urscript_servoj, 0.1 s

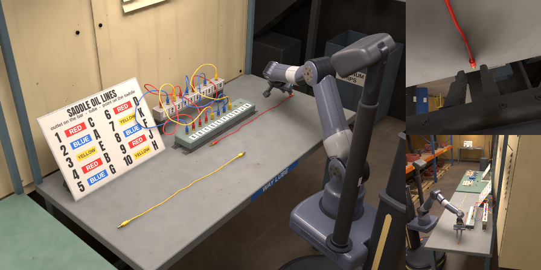R joints 13 46 63 -47 56 -98, 642 -272 907, 21 -67 -71, 96 29 0, 24. Torso joints 368. Base. Camera -729 1206 1937, 68 -49 -54, -59 -81 0
servoj([0.2258, 0.7947, 1.0914, -0.8158, 0.9813, -1.7174])
rq_move(198)
set_torso([0.368])
set_base([0.000, 0.000, 0.0000])

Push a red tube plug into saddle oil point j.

servoj([0.2338, 0.8343, 1.0456, -0.8167, 1.0111, -1.6960])
set_base([0.000, 0.000, -0.0001])
